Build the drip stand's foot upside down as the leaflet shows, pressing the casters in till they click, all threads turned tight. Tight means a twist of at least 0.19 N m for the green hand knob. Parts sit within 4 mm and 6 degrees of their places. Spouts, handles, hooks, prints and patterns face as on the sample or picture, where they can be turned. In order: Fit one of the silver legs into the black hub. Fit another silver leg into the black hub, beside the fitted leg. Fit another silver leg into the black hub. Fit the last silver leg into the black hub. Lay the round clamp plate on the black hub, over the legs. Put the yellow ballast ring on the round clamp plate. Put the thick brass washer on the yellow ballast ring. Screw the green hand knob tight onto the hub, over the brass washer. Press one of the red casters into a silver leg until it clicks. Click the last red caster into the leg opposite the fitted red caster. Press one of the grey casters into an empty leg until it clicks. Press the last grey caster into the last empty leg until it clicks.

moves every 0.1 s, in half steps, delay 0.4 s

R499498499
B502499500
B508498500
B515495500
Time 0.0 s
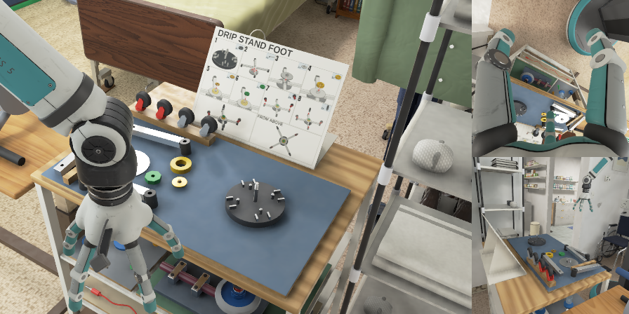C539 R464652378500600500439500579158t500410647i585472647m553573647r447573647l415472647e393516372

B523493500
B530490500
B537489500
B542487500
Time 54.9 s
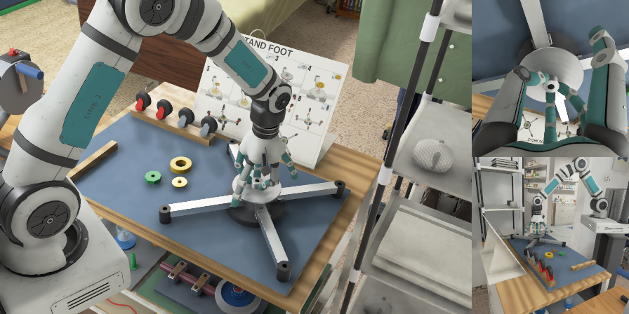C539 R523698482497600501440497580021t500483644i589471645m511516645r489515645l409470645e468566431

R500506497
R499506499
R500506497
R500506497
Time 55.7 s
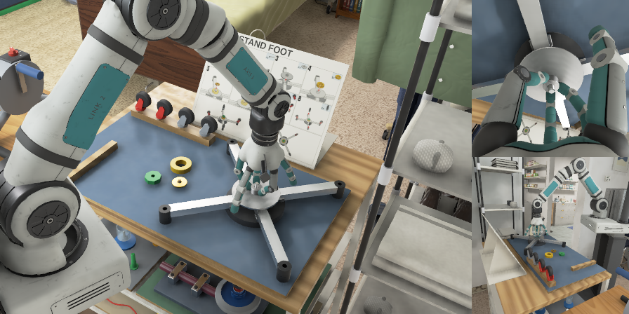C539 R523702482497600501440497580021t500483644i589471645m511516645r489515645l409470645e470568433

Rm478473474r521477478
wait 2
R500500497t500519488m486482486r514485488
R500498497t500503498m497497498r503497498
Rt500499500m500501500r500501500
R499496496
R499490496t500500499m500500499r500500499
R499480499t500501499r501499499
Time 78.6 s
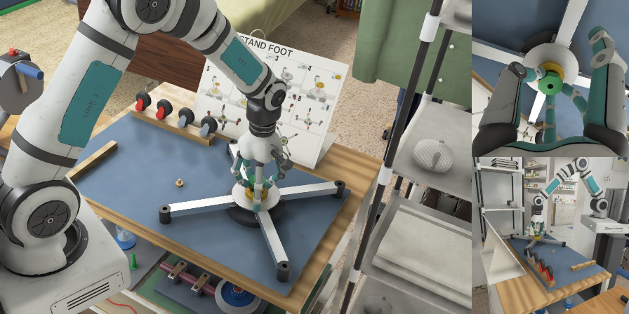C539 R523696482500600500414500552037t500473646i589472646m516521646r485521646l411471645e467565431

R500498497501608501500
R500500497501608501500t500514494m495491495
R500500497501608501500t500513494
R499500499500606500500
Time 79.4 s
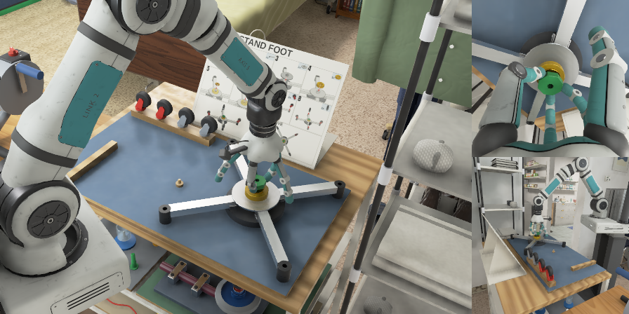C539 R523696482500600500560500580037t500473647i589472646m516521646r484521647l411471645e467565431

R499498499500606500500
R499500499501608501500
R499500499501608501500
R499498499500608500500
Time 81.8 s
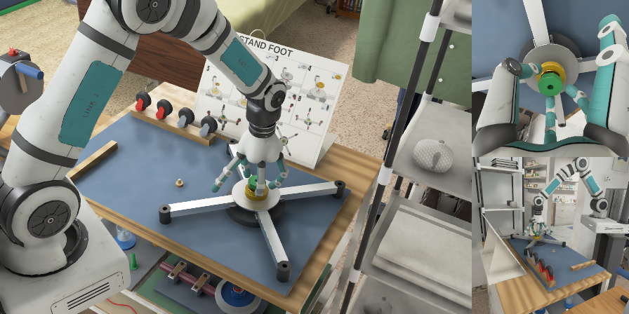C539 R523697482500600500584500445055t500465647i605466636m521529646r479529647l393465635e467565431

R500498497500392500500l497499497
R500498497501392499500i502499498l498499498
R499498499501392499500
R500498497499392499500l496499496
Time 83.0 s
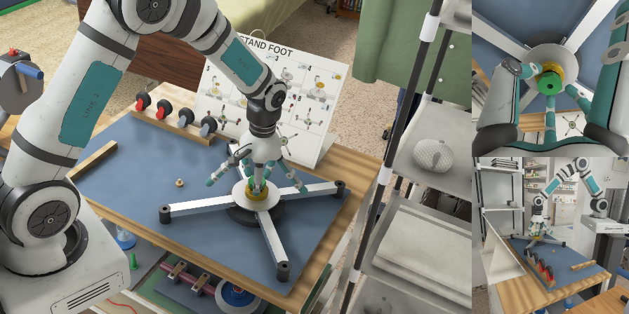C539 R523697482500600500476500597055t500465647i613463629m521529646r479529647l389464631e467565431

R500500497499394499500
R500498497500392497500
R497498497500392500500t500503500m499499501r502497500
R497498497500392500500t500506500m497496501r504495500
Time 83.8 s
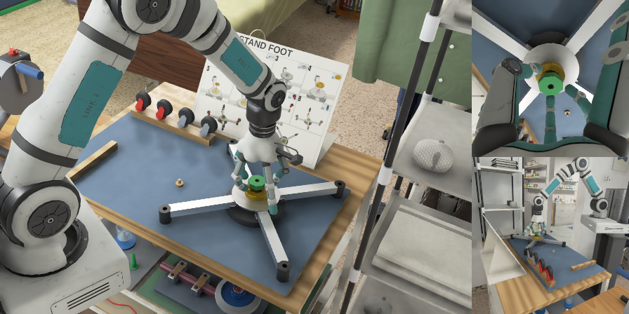C539 R522697482500600500401500484053t500466647i613463629m521529647r480528647l388464629e467565431

Rt500506497i497501503m497496497r504495497l501500501
R500498497501514499500t500509495i494502505m495493496r506492495l503501503
R500498497501554499500t500511495i494502505m494492496r507491495l506502505
R500498497500590500500t500511495i494502505m494492496r507490495l506502505
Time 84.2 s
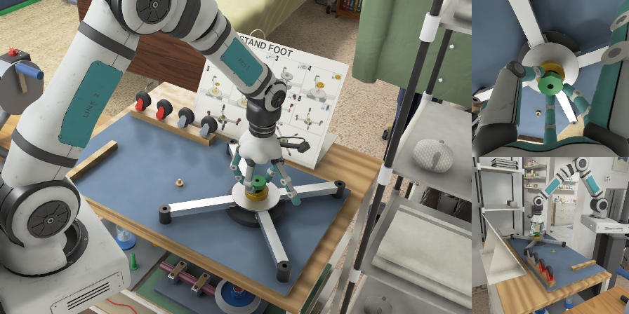C539 R523697482500600500413500451040t500472647i613463629m517523647r483523647l388464629e467565431

R500498497501606501500i494502505l506502505
R500496497501608501500i494502505l506502504
R500496497500608500500i494502504r506491495l506502504
R500498497500608500500i494502504l506502504
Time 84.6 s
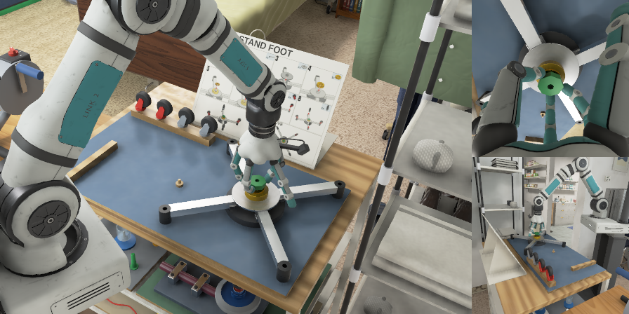C539 R523697482501600500403501475038t500473646i607465634m516522646r484522646l391465632e467565431

R500498497500608500500
R499496496501608501500i494502503m493493496l504501503
R497496497501608501500l504501503
R497498497501608501500i495501503l504501503
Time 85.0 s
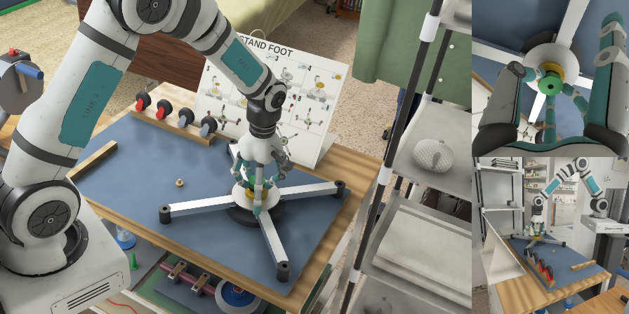C539 R523697482500600500414500551038t500473646i600467639m517522646r484522646l398467637e467565431

R499498499500608500500i495502502l505502503
R500496497500608500500l506502503
R499496499501608501500i497501501l506502503
R499498499501608501500
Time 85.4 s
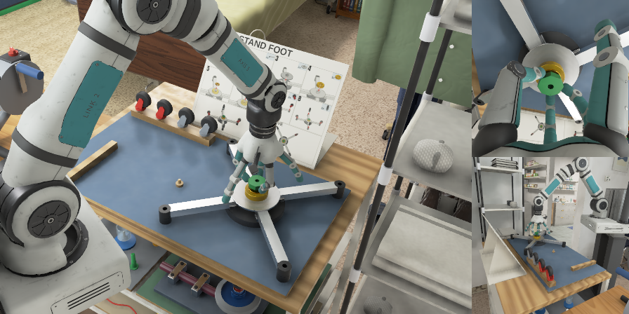C539 R523697482500600501477499597038t500473646i594470643m516522646r484522646l403468640e467565431

R499498499501608501500
R499496499500608500500
R499496499500608500500
R499498499501608501500
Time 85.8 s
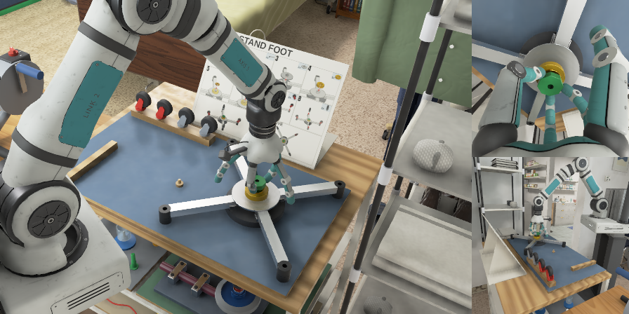C539 R523697482500600501553499585038t500473646i590471645m515522646r484522646l409470644e467565431

R499496499501608501500
R499496499500610500500
R499498499500608500500
R499496499501608499500
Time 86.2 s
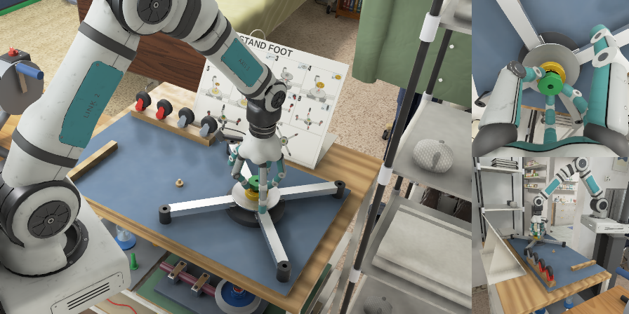C539 R523697482500600500599500512038t500473646i590471645m515522646r484522646l410471644e467565431

R499496499501608499500
R500498500500608500500
R500498500501608501500
R500496500501608501500
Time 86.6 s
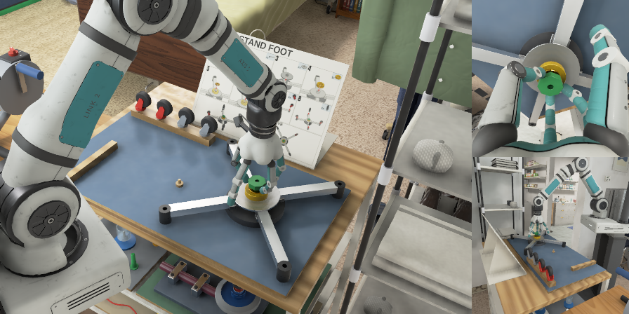C539 R523697482500600500584500445038t500473646i590471645m516522646r484522646l410471644e467565431

R500496497500608500500t500508496m496494497r505492496
R500498497500608500500t500503499m498497499r502497499
R500496497501604499500t500499500m500501500r499500500
R500496497501538499500r499501500
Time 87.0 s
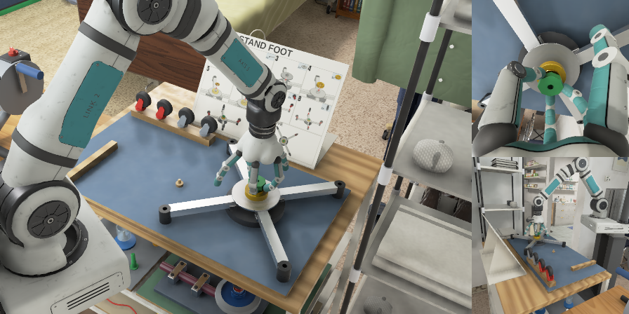C539 R522697482500600500509500400038t500473646i590471645m516522646r484522646l410471644e467565431

R500498497500452500500m500501500
R499498499500404500500t500499500r500501500
R499498499500392500500t500497500m502502500r499502500
R500498497500392500500t500494500i507498497m504504500r497505500l493498497
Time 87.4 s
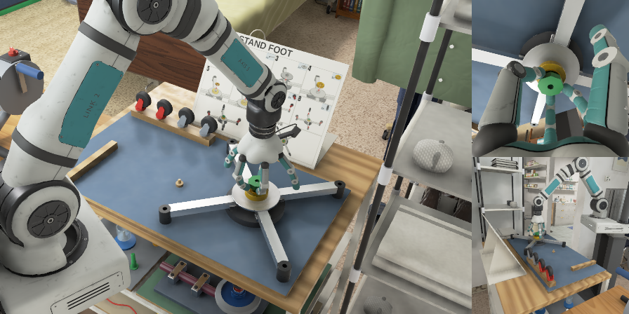C539 R523697482500600501451501413041t500472646i590471645m517524646r483523647l410471644e467565431

R500498497500392500500i513496493m504504500r497505500l486495492
R500500497500392500500i513496492l484495490
R500498497501392499500i513496491l487496491
R500498497501392499500i511496491l489497492
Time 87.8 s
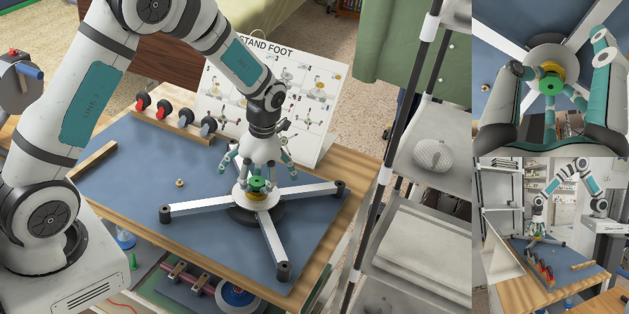C539 R522697482500600500514500401044t500470646i590471644m517525646r482524647l410471644e467565431

R500498497500392500500t500499501i509497493l493498494
R500498497500392500500l495498496
R500498497500392500500i503499497
R500498497499392499500
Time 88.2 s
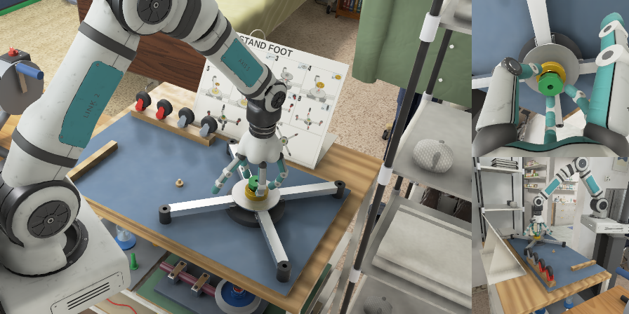C539 R523697482500600501580500441054t500465646i605466636m521529646r479529647l394466635e467565431

R500498497499392499500
R499498499500392500500
R499498499500392500500
R500498497500394500500
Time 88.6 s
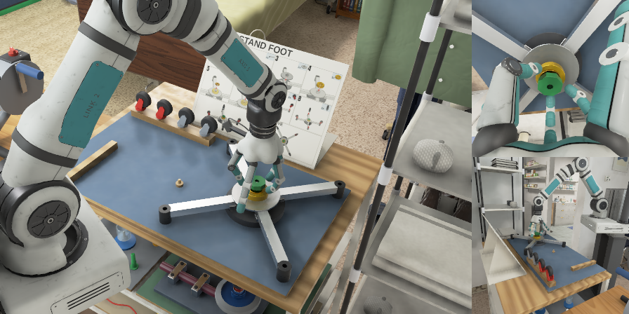C539 R523697482500600500597500526055t500464647i612464630m521529646r479529647l387463629e467565431

R500498497500394500500
R500498497500392500500
R500498497500392500500
R500498497501392499500
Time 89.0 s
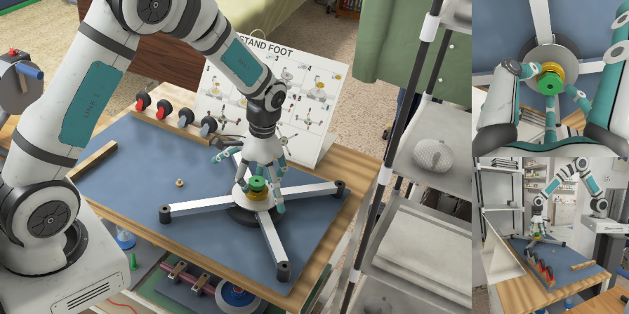C539 R523697482500600500557500582055t500464647i613463629m521529646r479529647l387463629e467565431

R499498499501392499500
R497498497500392500500
R499498496500392500500
R500498497500392500500
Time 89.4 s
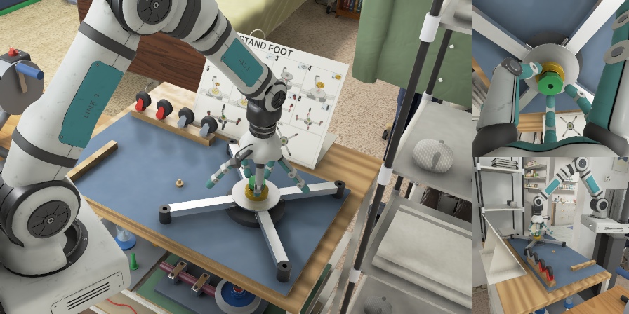C539 R523697482500600500482500598055t500464647i613463629m521529646r479529647l387463629e467565431

R500498497499392499500
R500498497500392497500
R500498497501392499500t500504500m498497500r502497500
R500498497500392500500t500506500m496495500r504494500
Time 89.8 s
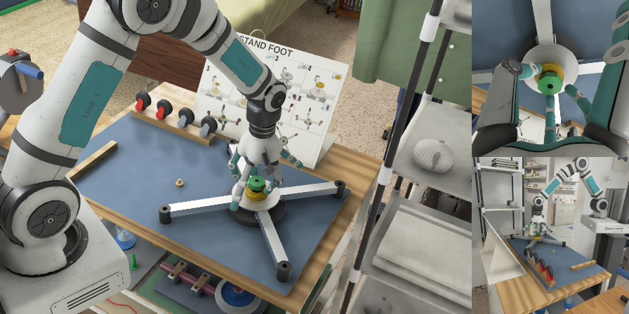C539 R523697482500600501417499556055t500464647i613463629m521529646r479529647l387463629e467565431

R499498499500412500500t500506500m494492500r506492500
R499498499500454500500t500506500m497496500r503496500
Rt500506500m497496500r503496500
Rt500503499i500500501m499498499r501498499
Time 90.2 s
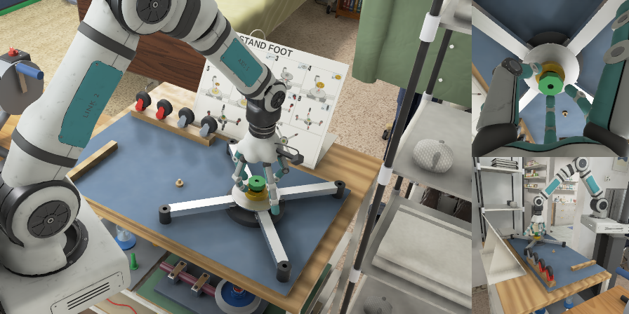C539 R523697482500600501402500479052t500466647i613463629m520528646r480528647l387463629e467565431

Rt500507496i496501503m496494497r505494497l503501503
R500500497500520500500t500511493i494502505m494490494r507491494l506502505
R500498497500562500500t500512494i492503507m493490495l506502505
R500498497500596500500t500513495i494502505r507490495l506502505
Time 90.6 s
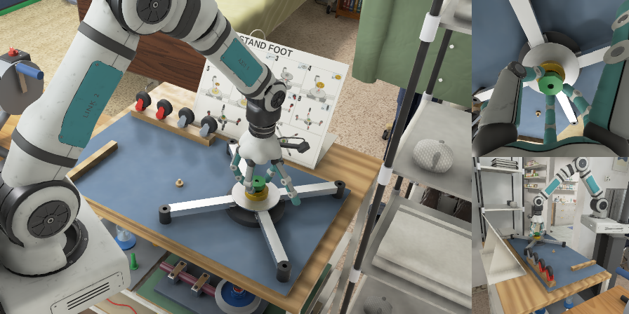C539 R523697482500600500413500451040t500472647i613463629m516523647r483523647l387463629e467565431

R500498497501606501500i496501503l506502505
R500496497501608501500l506502505
R499498496500608500500t500512494m492491495l506502504
R499498496500608500500i499500501l506502504
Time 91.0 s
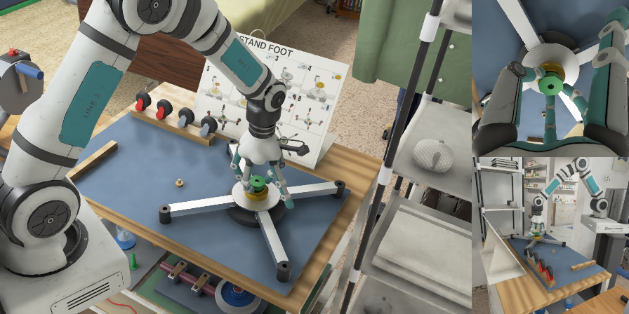C539 R522697482500600500402500478038t500473646i604466637m516522646r484522646l393465634e467565431

R499498496500608500500
R499498496500608500500r508491495l505502503
R499498499501608501500
R499498499501608501500
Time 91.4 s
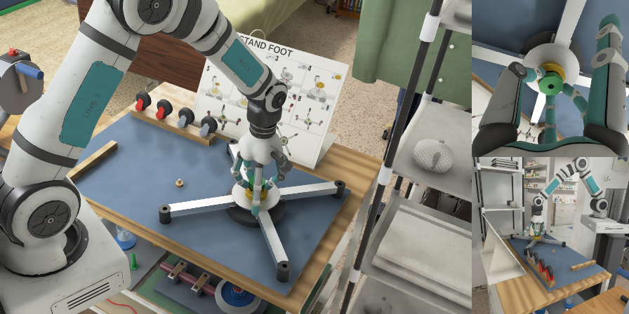C539 R523697482500600500422500563038t500473646i601467639m516522646r484522646l401468640e467565431

R499498499500608500500l503501502
R499498499500608500500
R499498499501610501500
R499498499501610501500
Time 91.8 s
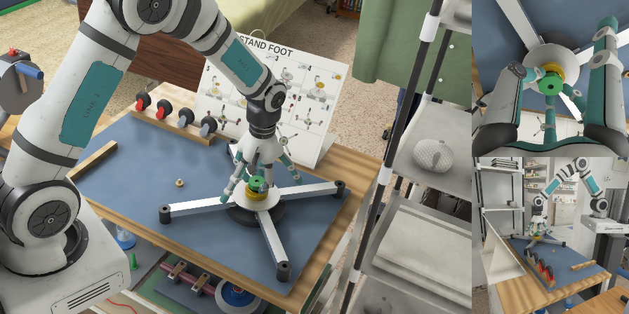C539 R523697482500600501480499598038t500473646i599468641m516522646r484522646l405469642e467565431

R499498499501608501500
R499498499500608500500
R499498499500608500500
R499498499500608500500
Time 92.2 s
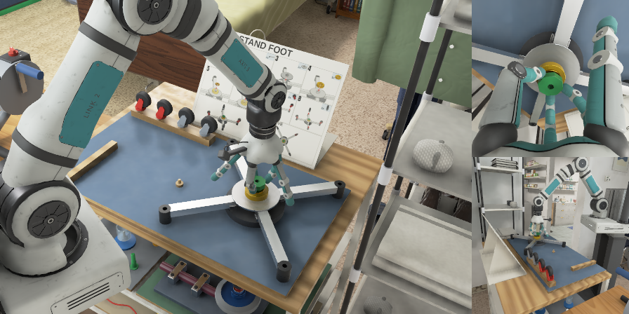C539 R523697482500600500557500582038t500473646i599468641m516522646r484522646l407470644e467565431

R499498499501608501500
R500498500503608500500
R500498500501608499500
R500496500500608500500
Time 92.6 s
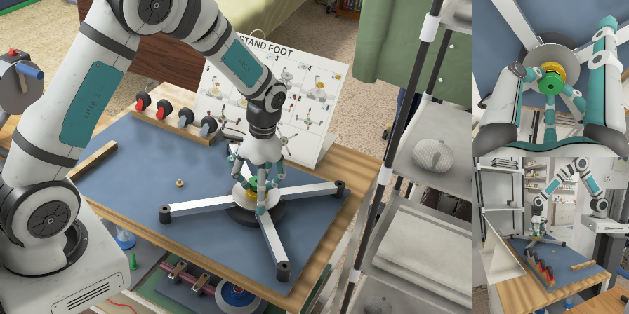C539 R523697482500600500598500517038t500473646i599468641m516522646r484522646l407470644e467565431

R500498500501608501500
R500498500501608501500
R500496500500608500500
R501498499500608500500
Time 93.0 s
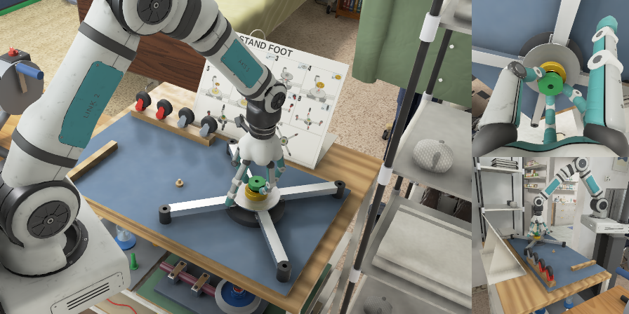C539 R523697482500600500581500442038t500473646i599468641m516522646r484522646l407470644e467565431

R501498499501610499500t500508497m495493497r506494497
R501496499501610499500t500502499i501500500m498498499r502498499
R501498499500594500500t500499500m500501500r500501500
R501498499500520500500m500501500
